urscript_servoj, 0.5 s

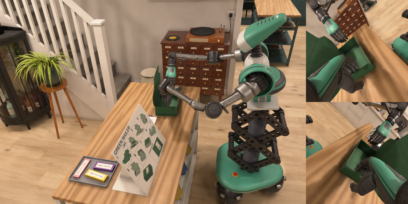R joints 78 17 -50 53 85 -91 -67, 605 -80 911, 0 -6 -100, -11 99 -6, 43, tips 15 19 124, 21 75 126, 4 79 127, -13 76 122, -27 77 110. L joints 65 32 -32 72 78 -97 -60, 581 204 916, 0 7 -100, -11 99 7, 40, tips 15 -19 124, 21 -75 125, 4 -74 125, -12 -75 121, -27 -77 109. Torso joints 221. Base. Camera 248 1603 1884, 25 -80 -55, -96 -26 -6
servoj([1.3637, 0.2975, -0.8651, 0.9334, 1.4784, -1.5889, -1.1748]) # right
rq_move(141) # right
set_thumb([0.015, 0.019, 0.124]) # right
set_index([0.021, 0.075, 0.126]) # right
set_middle([0.004, 0.079, 0.127]) # right
set_ring([-0.013, 0.076, 0.122]) # right
set_little([-0.027, 0.077, 0.110]) # right
servoj([1.1286, 0.5540, -0.5559, 1.2504, 1.3613, -1.6889, -1.0480]) # left
rq_move(149) # left
set_thumb([0.015, -0.019, 0.124]) # left
set_index([0.021, -0.075, 0.125]) # left
set_middle([0.004, -0.074, 0.125]) # left
set_ring([-0.012, -0.075, 0.121]) # left
set_little([-0.027, -0.077, 0.109]) # left
set_torso([0.221])
set_base([0.000, 0.000, 0.0000])

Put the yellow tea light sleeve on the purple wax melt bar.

servoj([1.3421, 0.3586, -0.8457, 1.0595, 1.4891, -1.6110, -1.0957]) # right
rq_move(147) # right
set_middle([0.004, 0.074, 0.126]) # right
set_ring([-0.013, 0.075, 0.122]) # right
servoj([1.1090, 0.5853, -0.5346, 1.3324, 1.3762, -1.7070, -0.9858]) # left
rq_move(111) # left
set_thumb([0.015, -0.010, 0.124]) # left
set_index([0.021, -0.083, 0.125]) # left
set_middle([0.004, -0.083, 0.125]) # left
set_ring([-0.012, -0.084, 0.121]) # left
set_little([-0.027, -0.085, 0.109]) # left
set_base([0.000, 0.000, -0.0004])
